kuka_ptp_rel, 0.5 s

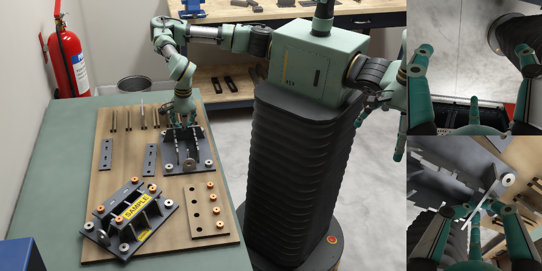R joints 100 60 -103 125 -122 105 -18, 391 -295 937, -3 -6 -100, -65 -76 6, 11, tips 0 -5 146, 14 11 147, -14 11 147. L joints 142 67 -105 114 -115 145 -97, 334 360 1186, 0 0 -100, 0 -100 0, 142, tips 0 82 147, 71 -41 147, -71 -41 147. Torso joints 355. Base. Camera 1208 510 1753, -61 -53 -60, -65 76 -1

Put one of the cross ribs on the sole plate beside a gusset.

R: PTP_REL {A1 -0.29, A2 0.01, A3 -0.09, A4 -0.03, A5 -0.17, A6 -0.27, A7 0.12}
R: GRIP(13.2)
R: SET_index({index_x 2.9, index_y 7.1, index_z 3.6})
R: SET_middle({middle_x -3.8, middle_y 11.3, middle_z 5.4})
